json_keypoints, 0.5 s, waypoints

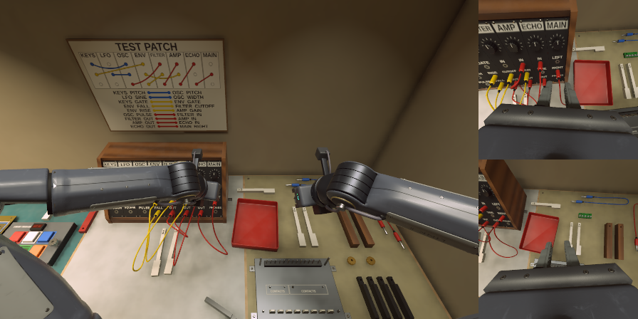R 428 -183 263, 53 10 -85, 17 -98 0, 24. L 484 98 215, 52 -9 -85, -17 -98 0, 24. Base. Head 0 42. Camera 57 -3 746, 74 0 -67, 0 -100 0
{"right": {"points": [365.3, -194.2, 364.8, 424.6, -161.0, 263.5, 432.2, -204.3, 263.3]}, "left": {"points": [420.7, 108.5, 316.6, 479.8, 75.8, 215.0, 487.4, 119.2, 215.0]}, "base": [0.0, 0.0, 0.000], "head": [-0.002, 0.733]}

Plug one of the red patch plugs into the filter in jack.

{"right": {"points": [365.0, -193.2, 365.3, 424.3, -160.3, 263.9, 431.9, -203.6, 263.9]}, "left": {"points": [420.5, 109.7, 316.3, 479.7, 76.7, 214.9, 487.3, 120.1, 214.7]}, "base": [9.1, -30.2, 0.000], "head": [-0.004, 0.733]}
